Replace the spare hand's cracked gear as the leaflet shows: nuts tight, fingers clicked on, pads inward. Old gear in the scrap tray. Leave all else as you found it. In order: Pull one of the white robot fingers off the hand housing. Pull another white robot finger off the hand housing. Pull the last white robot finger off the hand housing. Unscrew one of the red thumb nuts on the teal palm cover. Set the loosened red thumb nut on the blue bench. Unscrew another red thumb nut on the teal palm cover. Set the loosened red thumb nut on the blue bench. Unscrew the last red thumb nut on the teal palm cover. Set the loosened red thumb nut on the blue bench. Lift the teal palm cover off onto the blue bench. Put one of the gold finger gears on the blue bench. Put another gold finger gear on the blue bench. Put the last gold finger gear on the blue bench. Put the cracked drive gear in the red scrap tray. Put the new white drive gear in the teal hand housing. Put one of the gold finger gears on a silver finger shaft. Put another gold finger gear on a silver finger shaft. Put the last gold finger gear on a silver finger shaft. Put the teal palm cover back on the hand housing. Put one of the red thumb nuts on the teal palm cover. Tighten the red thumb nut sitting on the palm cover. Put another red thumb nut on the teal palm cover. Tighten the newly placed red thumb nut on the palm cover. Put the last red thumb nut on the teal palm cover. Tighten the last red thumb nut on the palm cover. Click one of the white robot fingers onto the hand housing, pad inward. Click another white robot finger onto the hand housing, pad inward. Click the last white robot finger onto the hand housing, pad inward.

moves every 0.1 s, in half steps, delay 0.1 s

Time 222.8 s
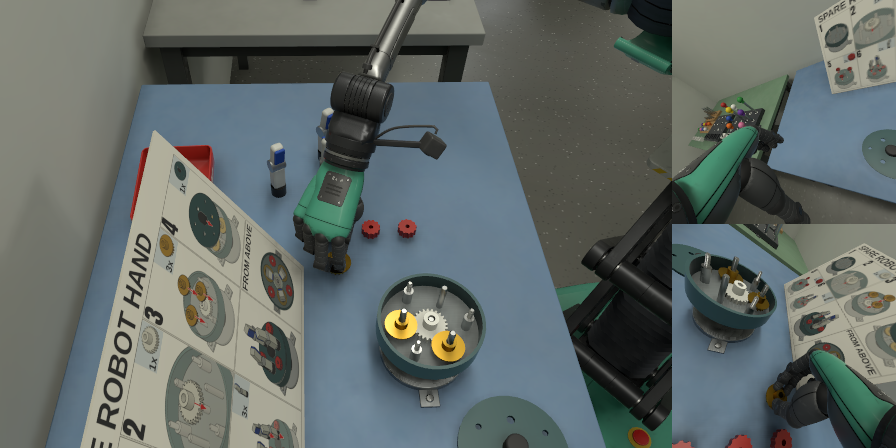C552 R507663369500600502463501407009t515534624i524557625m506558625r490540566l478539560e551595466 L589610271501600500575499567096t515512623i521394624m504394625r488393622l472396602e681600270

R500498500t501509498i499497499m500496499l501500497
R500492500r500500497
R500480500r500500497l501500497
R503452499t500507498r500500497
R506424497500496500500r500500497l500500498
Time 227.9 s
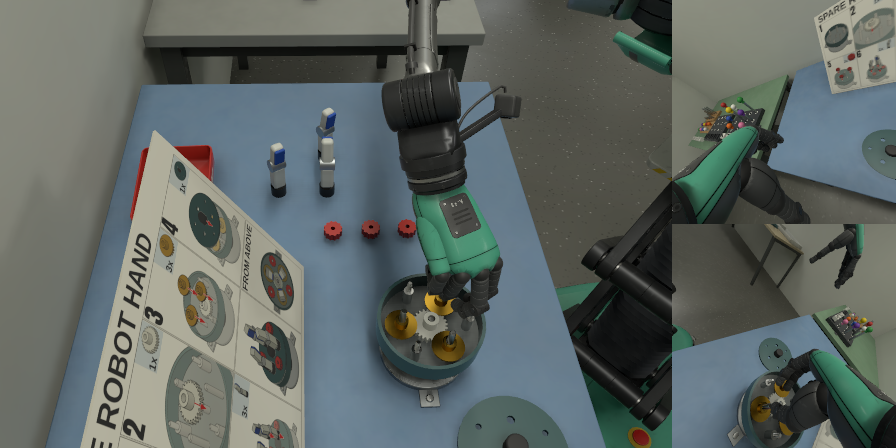C552 R541637340496600501542503409026t515526624i524567625m507568625r490540560l478540554e541590444 L589610271501600500575499567096t515512623i521394624m504394625r488393622l472396602e681600270

R534486439500580500500r500500505l500500503
R532488438500580500500l500500502e493470449
R534492434498584499500r500500502e492482428
R536496431497590501500r500500501l501500501e495492399
R537508429499594502500l501500501e502492378
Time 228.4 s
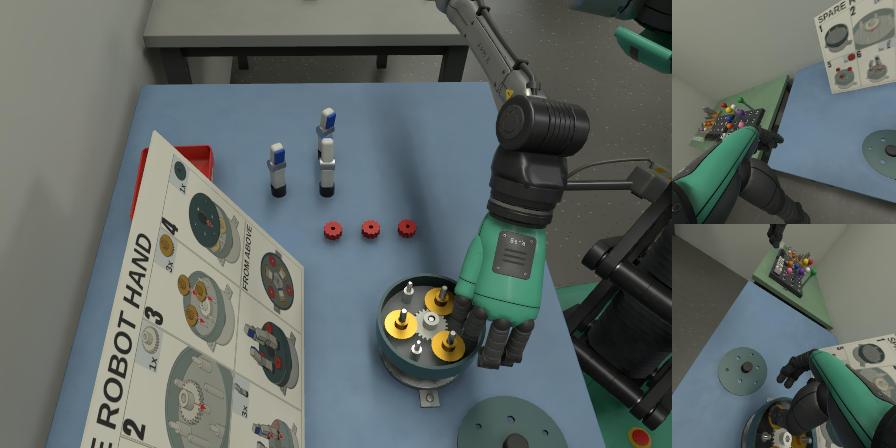C552 R548634325498600503475502403032t515523624i524570625m507571625r490540565l478540558e539585432 L589609271501600500575499567096t515512623i521394624m504394625r488393622l472396602e681600270

R536520428499594502500
R533550436499584502500l500499501
R529584447499568502500
R518592466499544502500e527538423
R508582486499520502500
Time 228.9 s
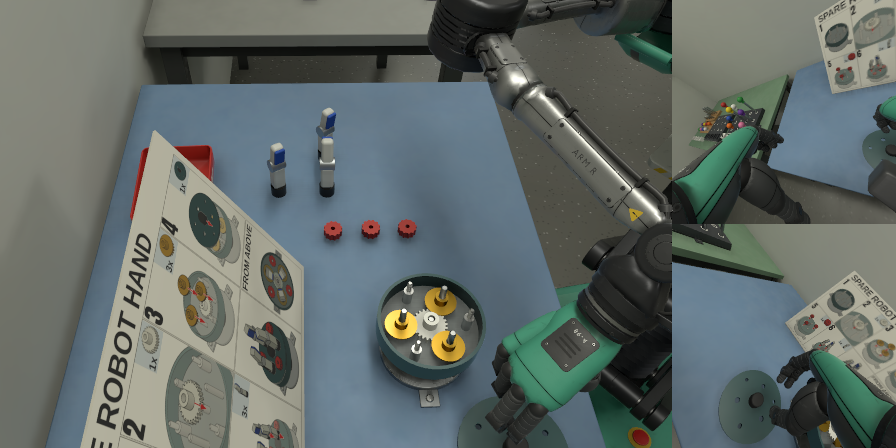C552 R558647306499600500412499453032t515523624i524570625m507571625r490540566l478539559e544588399 L589610271501600500575499567096t515512623i521394624m504394625r488393622l472396602e681600270

R501552498499506502500
R501522503
hold
hold
R502506501500502500500
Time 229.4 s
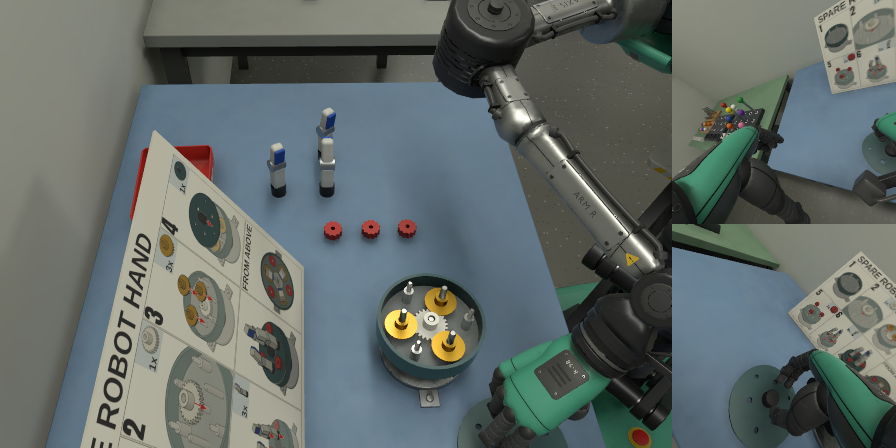C552 R558656306498600500410498457032t515523624i524570625m507571625r490540566l478539560e546593394 L589610271501600500575499567096t515512623i521394624m504394625r488393622l472396602e681600270

R502512501
R502516501500502500500
R502518501500502500500
R500520500
R500522500t500502500i500498500m500497500
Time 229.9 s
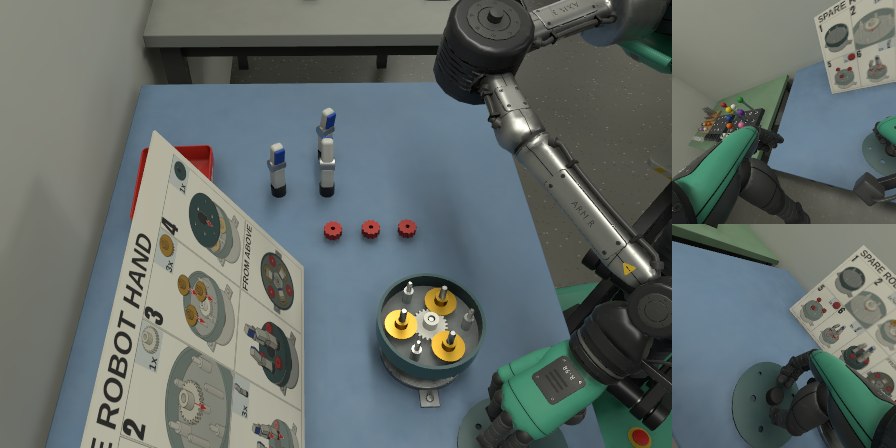C552 R558660306498600500409498459032t515523624i524570625m507571625r490540566l478539560e546595394 L589610271501600500575499567096t515512623i521394624m504394625r488393622l472396602e681600270

Rt500505500i500496500m500495500
R502504501m500495500
R501498498500498500500t500504500i500496500m500495500
Rt500504500i500496500m500495500
Rt500504500i500496500m500495500
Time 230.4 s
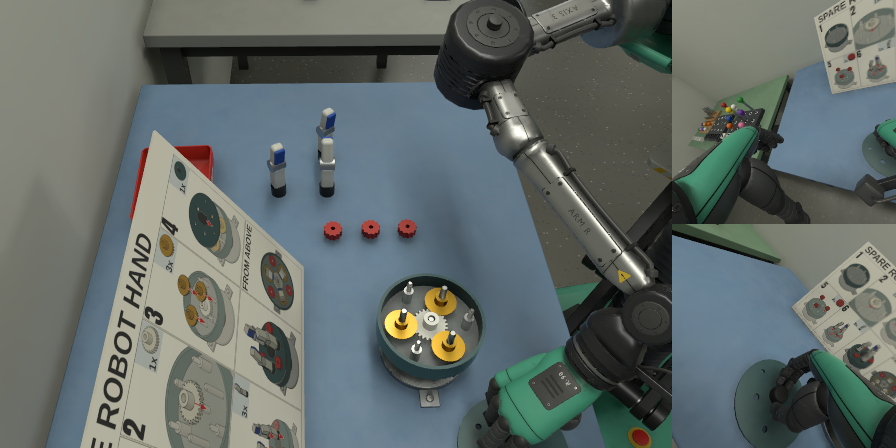C552 R558662305498600500409498458022t515528624i524566625m507565626r490540566l478539560e546596393 L589610271501600500575499567096t515512623i521394624m504394625r488393622l472396602e681600270

R502500501500498500500t500499500i500496500m500500499
Rt500504499i500499500m499497499
Rt501513496i499496498m499493497r500500498l501501498
Rt502520494i498493498m499490497r500500497
Rt501515495i499494498m500493497l501500497
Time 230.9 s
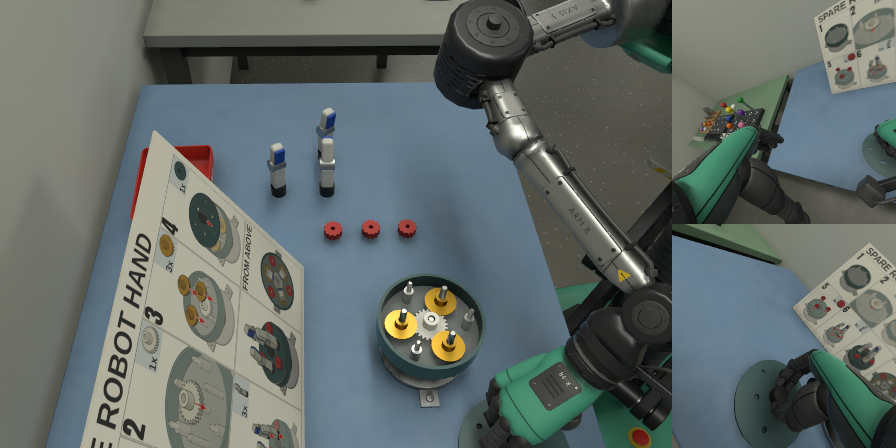C552 R558663305498600500410498457019t515529624i524563625m506563625r490540566l479539559e546596393 L589610271501600500575499567096t515512623i521394624m504394625r488393622l472396602e681600270

R500498500t501514496r500500497l500500498
R500490500t501512497r500500497l500500498
R500478500t501511497i499495499m500494498r500500497l500500498
R500448500r500500497l501501498e496470502
R499416502i499496499l501501498e495456509
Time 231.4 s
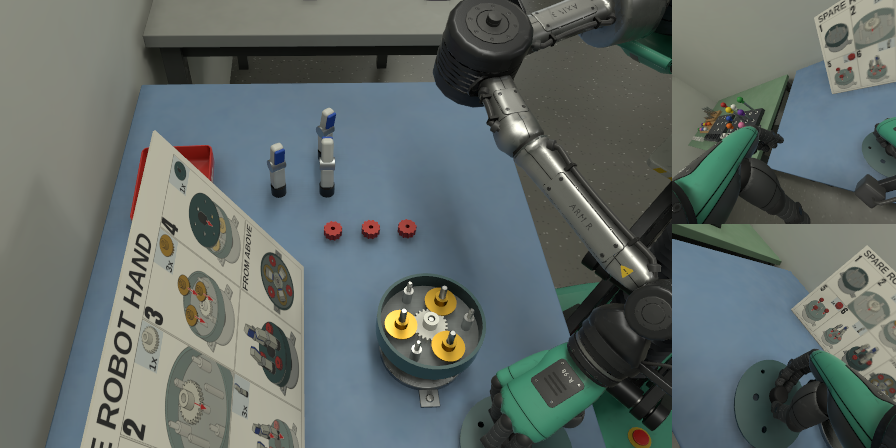C552 R559660305498600500410498457018t515530624i524563625m506563625r490540561l479540555e546596394 L589610271501600500575499567096t515512623i521394624m504394625r488393622l472396602e681600270

R498390503t501512497i499495499r500501497l500501498e497450510
R496380507500502500500t501513496i499494498m500493497l500500498e498446511
R484386523500510500500t501514496m500492497l500500498e494454522
R467400543500516500500i499493498r500501498l500501498e490462536
R445442570501526498500i499494498l500501499e484478555
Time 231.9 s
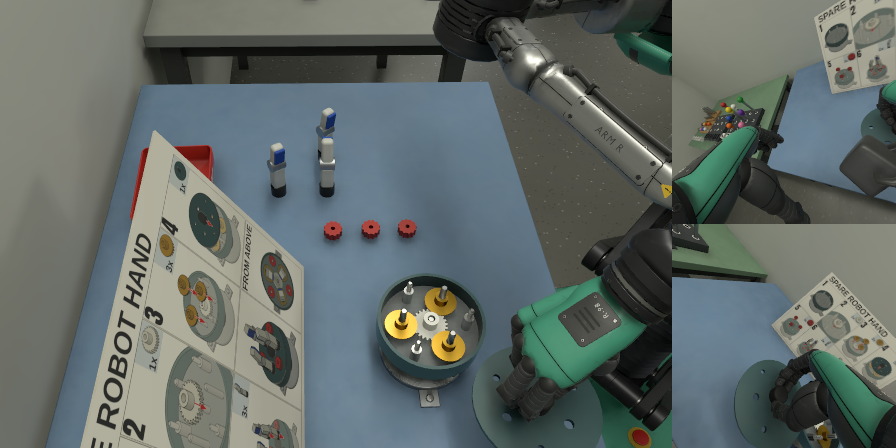C552 R556631309498600500408498462018t515530624i524563625m507563625r490541557l479541552e545583397 L589610271501600500575499567096t515512623i521394624m504394625r488393622l472396602e681601270

R431484589501532498500m499493497r499501499e479496571
R427516596502534501500e479506578
R430532591502534501500e484512574
R444538571500528500500
R461536551502520501500
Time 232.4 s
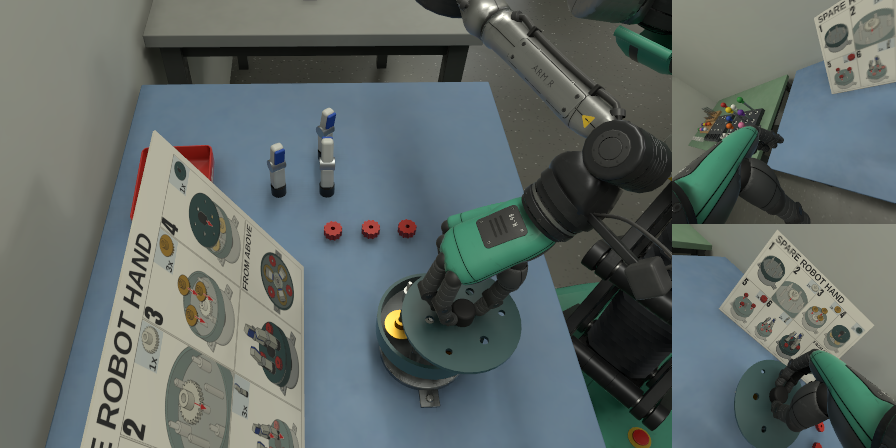C552 R540630330498600500401498487018t515530624i524563625m506563625r490542556l478542551e540582416 L589610271501600500575499567096t515512623i521394624m504394625r488393622l472396602e681600270

R482522527
R495506509
hold
R500498500
hold
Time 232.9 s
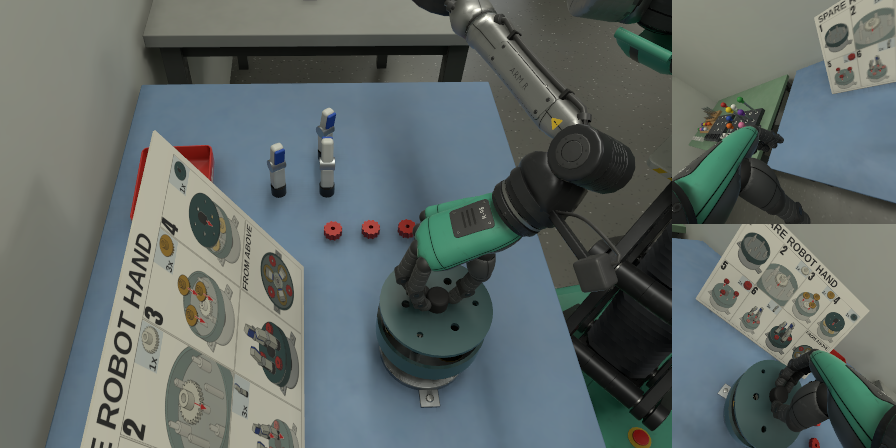C552 R535635337497600501400497496018t515530624i524563625m506563625r490542556l478542551e539584422 L589610271501600500575499567096t515512623i521394624m504394625r488393622l472396602e681600270

R500502500500498500500
R502508501499496502500
R502516501
R502522501t500513496r500501500
R501526498
R503524499
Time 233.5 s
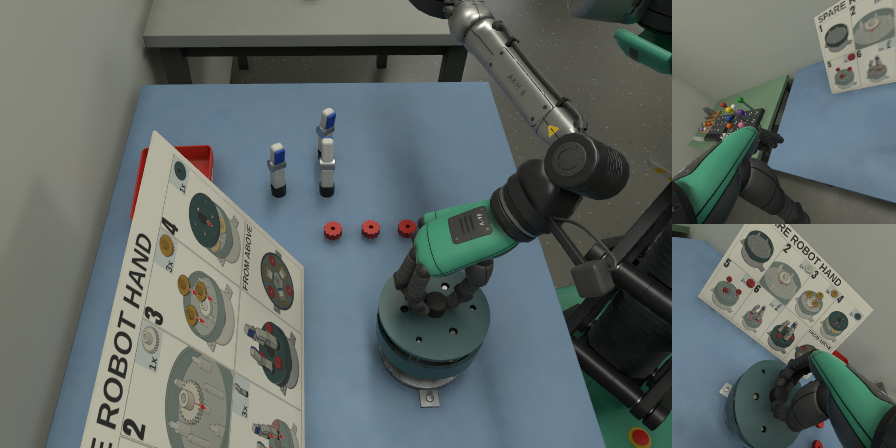C552 R534638337497600500400497494018t515530624i524563625m506563625r490542556l478542551e539586422 L589610271501600500575499567096t515512623i521394624m504394625r488393622l472396602e681600270

R502514501
hold
hold
R500500500500498500500t500510497i499495498m500495498
R500498500t500503499i500498499m500498499
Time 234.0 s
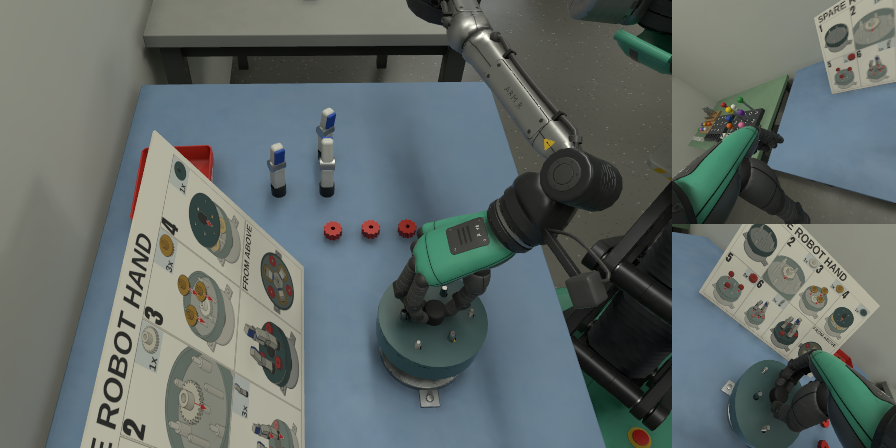C552 R535642337497600500400497494018t515530624i524563625m506563625r490543556l478542551e539587422 L589610271501600500575499567096t515512623i521394624m504394625r488393622l472396602e681600270

R500482500t500499500i500501500m500501500
R500464504500498500500
R498456522500484500500t500499500i500501500m500501500e501476542
R499460546500464500500t500496500i500505500m500506500r500499502l500499501e504482579
R496476577501442498500t500495500r500497504l500499503
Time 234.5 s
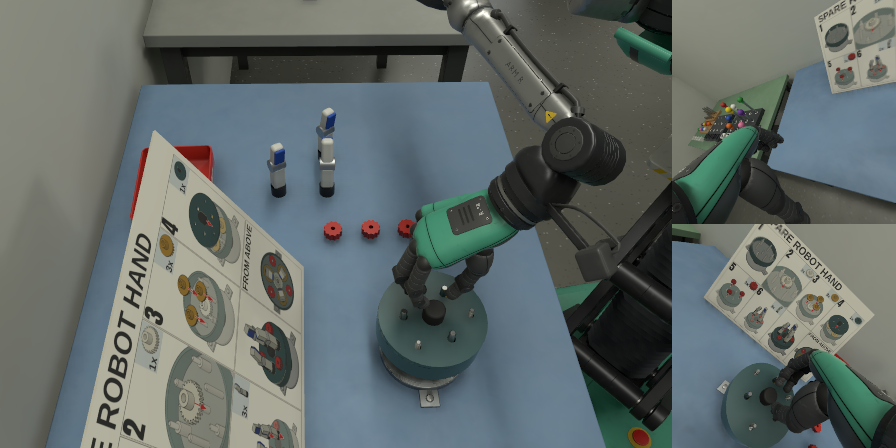C552 R534636339497600500401497488020t515529624i524564625m506564625r490543556l478542551e539585426 L589610271501600501575499567096t515512623i521394624m504394625r488393622l472396602e681600270

R494494601501424498500r500498506l501497504
R494510613499414497500r500499504l501499505
R496520614499414497500
R496532605501418498500r500500502l500500503
R495542595500424500500r500500502
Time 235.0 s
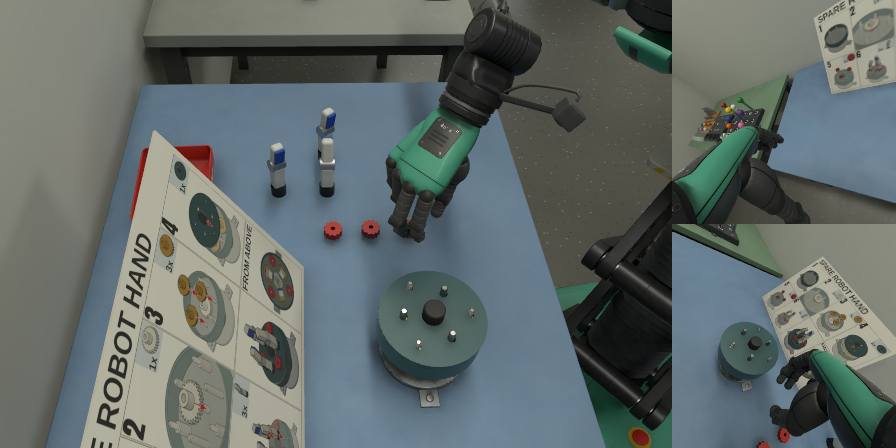C552 R533637367499600502436500423030t515524624i524569625m506569625r490540562l479539557e553590468 L589610271501600500575499566096t515512623i521394624m504394625r488393622l472396602e681600270

R494560580498438499500r500500502l500500502
R495580564498452499500r500500502e547512542
R496580542499468497500r500500502e523510520
R498564520501484498500e504504505
R499538506e497500501
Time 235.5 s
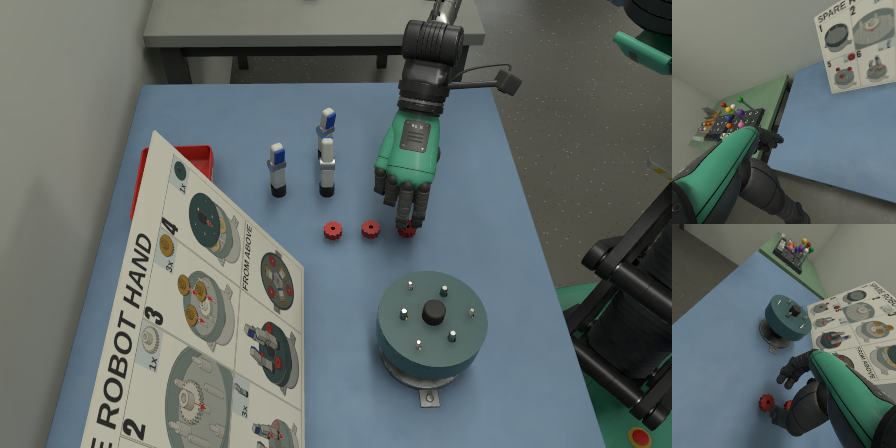C552 R533655384500600501478501402031t515524624i524569625m506569625r490540566l478539559e569594485 L589610271501600500575499567096t515512623i521394624m504394625r488393622l472396602e681601270

hold
hold
R500502500
R500510500500502500500
R502518501
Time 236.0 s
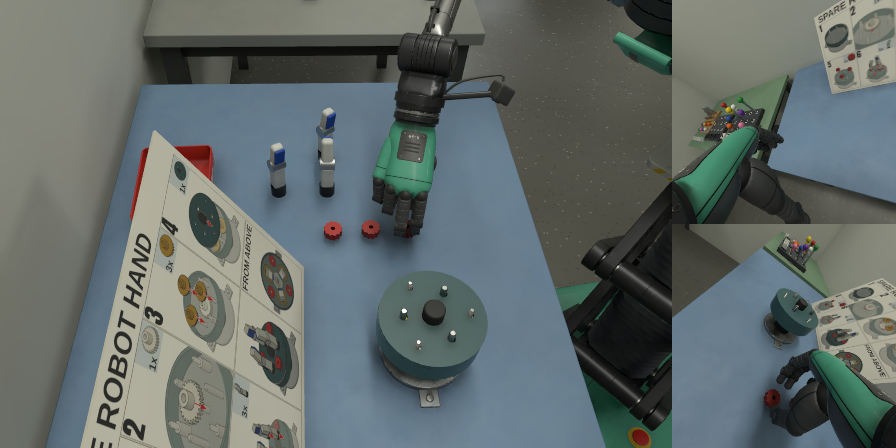C552 R533659385500600502479502402031t515524624i524569625m506569625r490540566l478539559e569594484 L589610271501600500575499567096t515512623i521394624m504394625r488393622l472396602e681601270

R502524501500502500500
R500528500t500502500i500499500m501497500
R500520500t500504500i500497500m501495500
Rm500495500
Rt500504501i500497501m500495500
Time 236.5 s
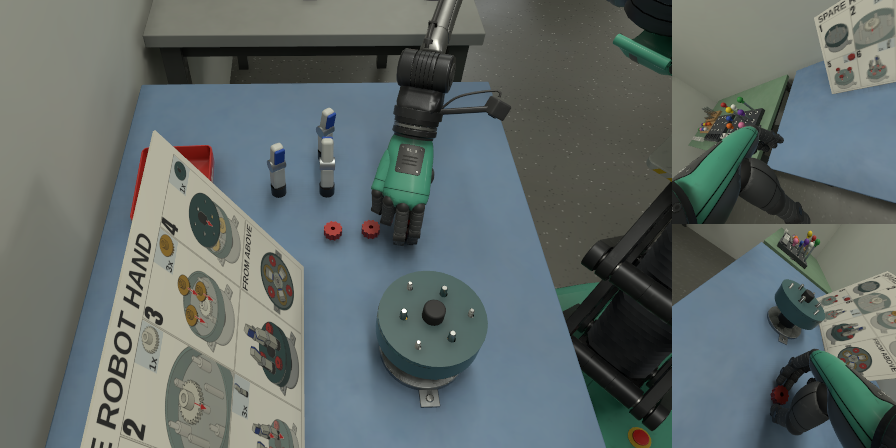C552 R533664385500600502478502403025t515526624i524567625m507566625r490540566l478539559e568594484 L589610271501600500575499567096t515512623i521394624m504394625r488393622l472396602e681601270

R500498500499498502500i500497501m500495500
Rt500499500i500496500m500499500
R500500500500498500500i500493499
hold
Rt500503500i500499500m500498500
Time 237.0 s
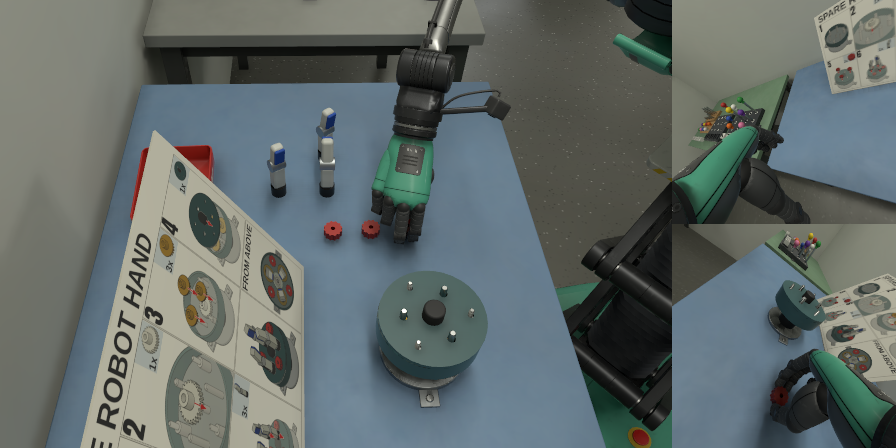C552 R533664384500600501479501402022t515526625i524561625m506563626r490540566l478539559e568594484 L589610271501600500575499567096t515512623i521394624m504394625r488393622l472396602e681601270

Rt501509499i499500500m500496499r500500499
Rt501510498i499499499r500500497l501500497
R502498501t501509498i499497499m500496498
R500492500i499496499r500500497
R500478500r500500497l500500498
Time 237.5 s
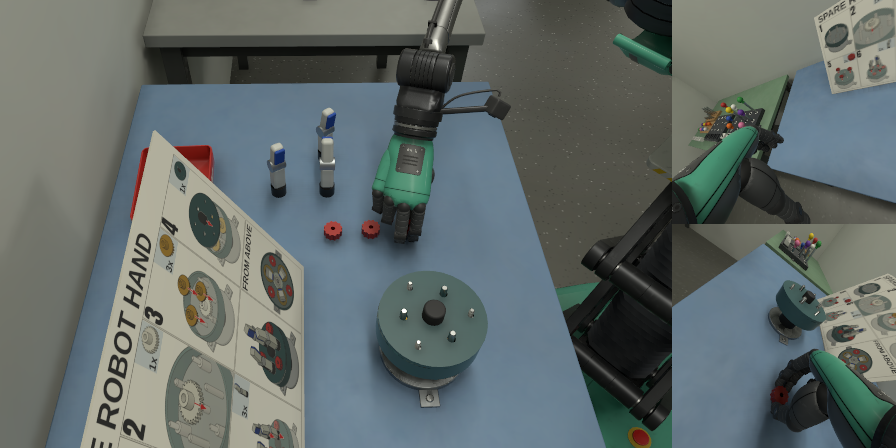C552 R533664385500600502479502402019t515528625i524562625m507562626r490540563l479539557e568594484 L589610271501600500575499567096t515512623i521394624m504394625r488393622l472396602e681601270

R499448497500498500500t500507498l500500498
R499418490500492500500r500500497l500501498
R499400469500474500500l501501498
R499400446501452498500t500508498r500501498l500501498
R497418419501430498500t500509498r500501498l500501498
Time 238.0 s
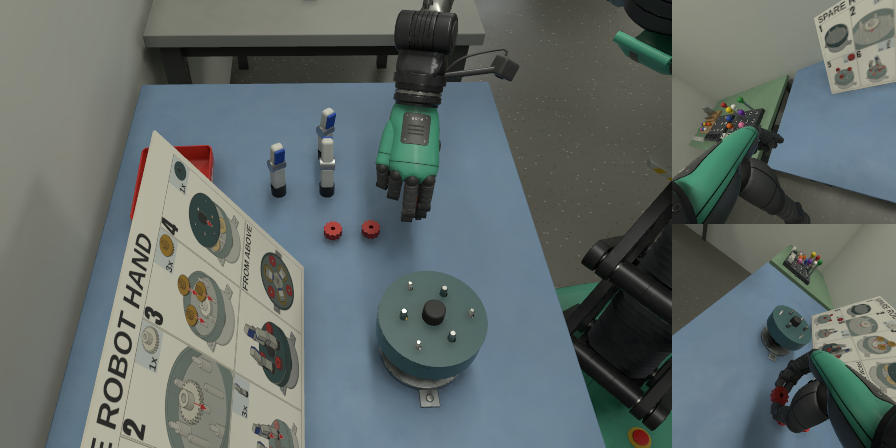C552 R533645380499600502493501400019t515528624i523562626m507562625r490540559l479540554e567593483 L589609271501600500575499567096t515512623i521394624m504394625r488393622l472396602e681601270

R495440399500412500500i500495498e400472383
R493462389500404500500r500501498l500501498
R494476388500404500500t501509498i500496499
R499488388500402500500r500501499
R496488389499404502500
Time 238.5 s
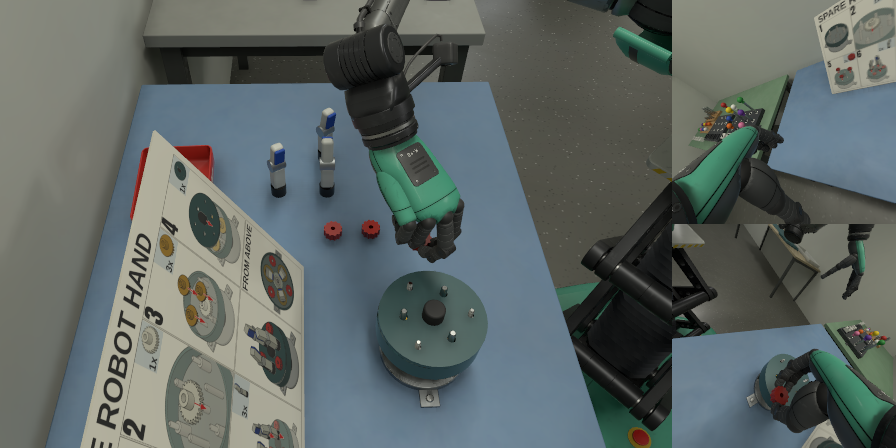C552 R531633353499600503569502428019t515528624i524562625m507562625r490541557l478542551e543587450 L589610271501600500575499567096t515512623i521394624m504394625r488393622l472396602e681601270

R497496396499410502500r499502499e495492311
R498506406499418502500
R498518429499438502500
R499532455499460502500
R496526479501480503500
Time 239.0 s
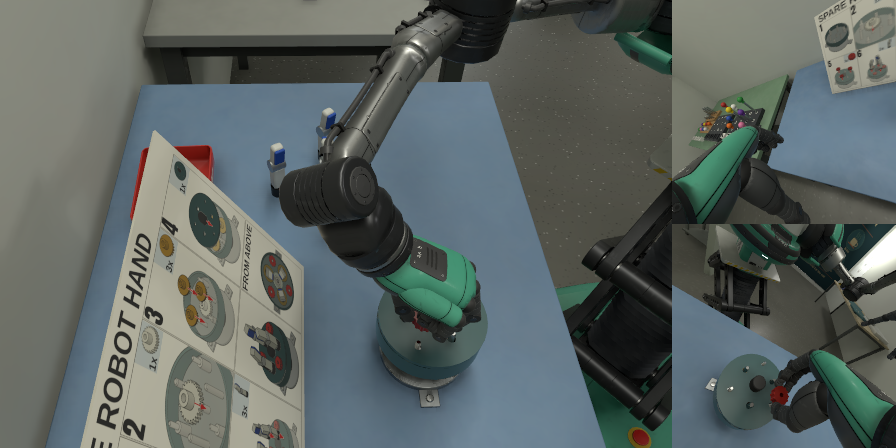C552 R531633330500600502599501489019t515528624i524562625m507562625r490543556l478542551e543587403 L589610271501600500575499567096t515512623i521394624m504394625r488393622l472396602e681600270

Rt501507499
Rt501506499i499497499m499497499r500500501l500500501
Rr500499502l501499502
Rm500497499
R500502500
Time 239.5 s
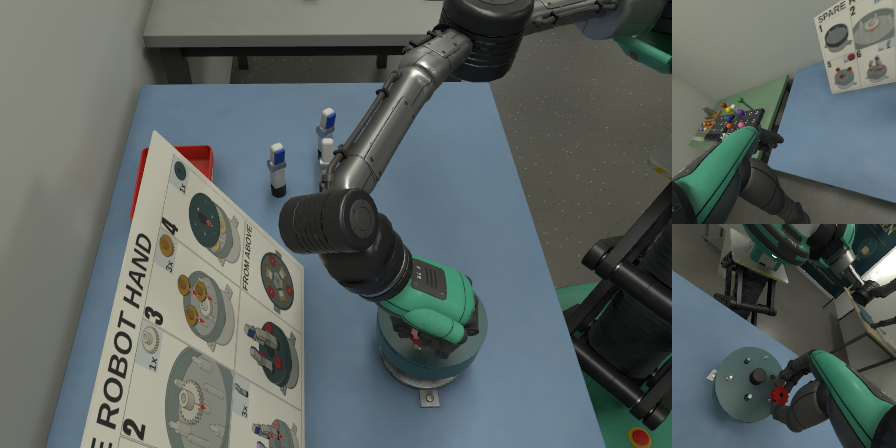C552 R530637327499600502600501498019t515528625i524562625m506562625r490543557l478542552e545589396 L589610271501600500575499567096t515512623i521394624m504394625r488393622l472396602e681600270

R498506499502500501500
R498512499
R500514500
R500516500
R500516500
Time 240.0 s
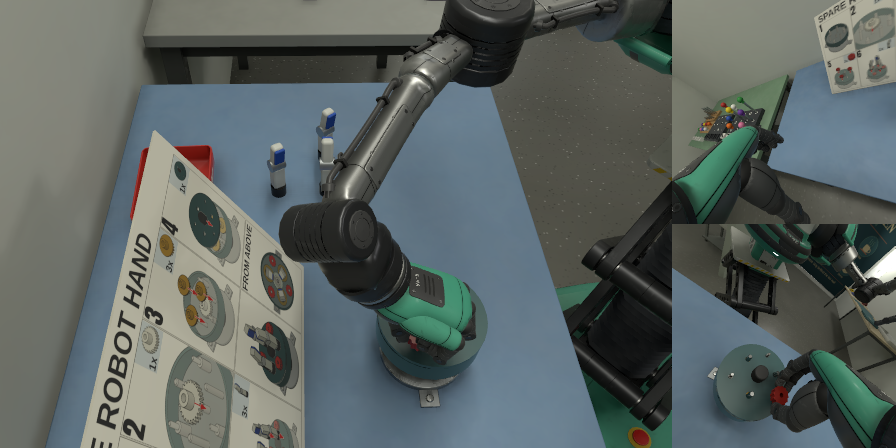C552 R530639327498600503600502498019t515528625i524562625m506562625r490542558l479541553e545590395 L589610271501600500575499567096t515512623i521394624m504394625r488393622l472396602e681600270

R500510500
hold
Rt500507498
Rt500506498
R500500500500502500500t500507498r500500501
R500500500500528500500t500512497i499494498m499494498
R500502500499564502500t501518495i499491497m499491497r500500499e470494575
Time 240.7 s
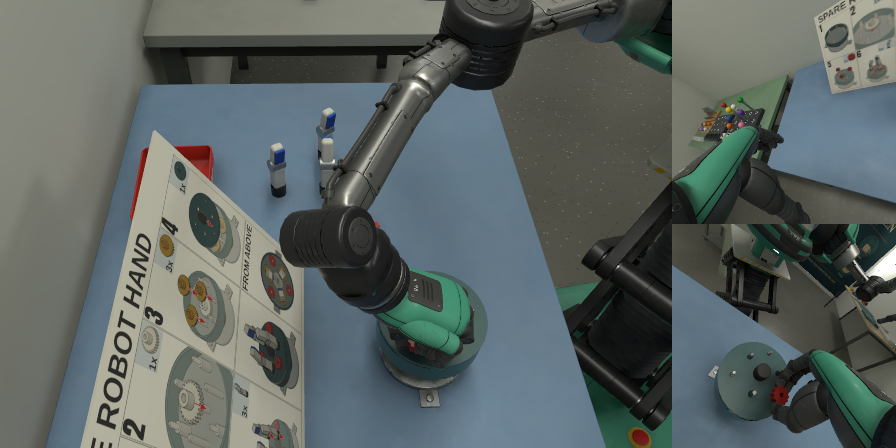C552 R530641327498600503600502497019t515528624i524562625m506562625r490542558l479541553e545591395 L589610271501600500575499567096t515512623i521394624m504394625r488393622l472396602e681600270

R500500500499592502500t501521494i498490497m499491496l500501499
R500500500498610499500t502523492i498489496m500490495r500501498
R498500499498616499500t503525491i498488496m500489495e485484616
R498500499497614501500l500500499
R500500500497604501500r500500499e504458576
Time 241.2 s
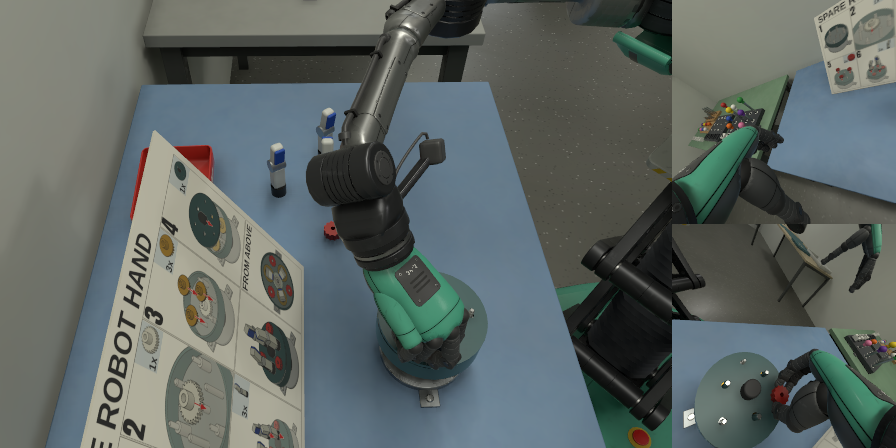C552 R530642327498600504564504424017t514529624i524561625m506561625r490543557l478542552e539588421 L589610271501600500575499567096t515512623i521394624m504394625r488393622l472396602e681601270

R500500500498592499500
R501500498498584499500
R501500498498580499500
R500500500500580500500
R500500500500580500500e503486488 Le500502500
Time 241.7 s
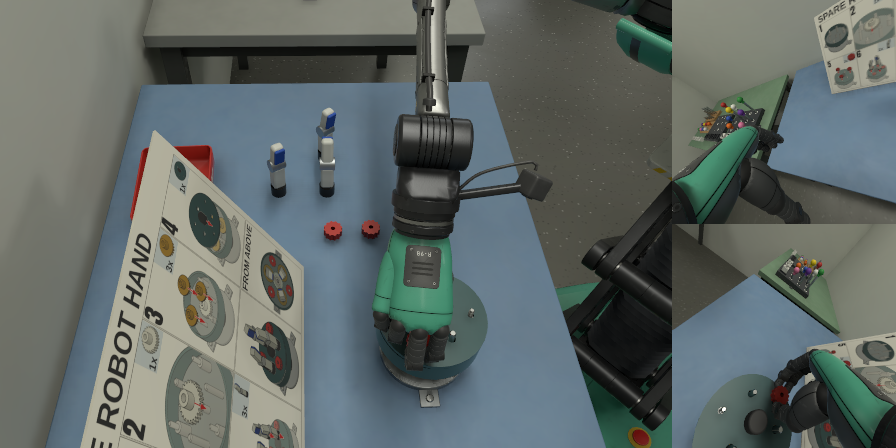C552 R529642327499600503483502401017t514529624i525561625m506562625r490543556l478542551e540578433 L589610271501600500575499567096t515512623i521394624m504394625r488393622l472396602e681600270

R500500500502588501500
R500500500502598501500
R498502499502606501500e504480426
R498500499502614501500
R499500502502618501500t505524492e516486394
